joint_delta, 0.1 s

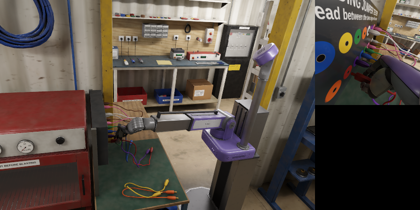R joints -15 101 240 -43 -87 111, 836 74 290, 45 -1 -89, 0 -100 1, 15, tips 15 31 122, 23 62 123, 6 59 122, -8 29 64, -17 31 56. Torso joints 703. Base. Camera 988 1286 1157, -28 -85 -45, -96 28 8

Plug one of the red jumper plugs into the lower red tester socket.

R497496494486524509485t504523490i499490497m499489494r500500499l501500501 B500500500
